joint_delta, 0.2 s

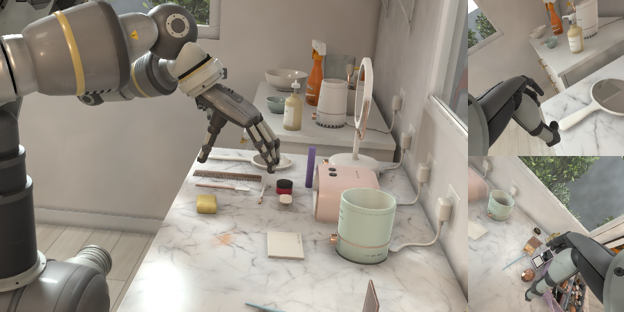R joints 62 67 -47 108 57 -70 36, 596 -332 265, 0 0 -100, 100 0 0, 81, tips 13 -10 103, 18 89 104, 3 90 105, -11 90 102, -24 88 86. L joints 10 30 -4 121 -9 -109 98, 469 371 118, 26 0 -97, 0 -100 0, 37, tips 13 -5 94, 12 -73 96, 6 -36 62, -8 -33 55, -18 -33 50. Torso joints 253. Camera 663 -1087 545, -9 94 -34, 99 11 5

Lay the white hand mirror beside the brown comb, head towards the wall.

done
